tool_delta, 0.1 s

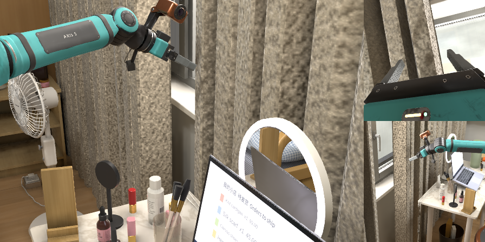R 0 368 1387, 76 53 37, -44 1 90, 110. Camera 1545, 0 37 93, 100 0 0

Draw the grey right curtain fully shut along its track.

R496499503502497502500
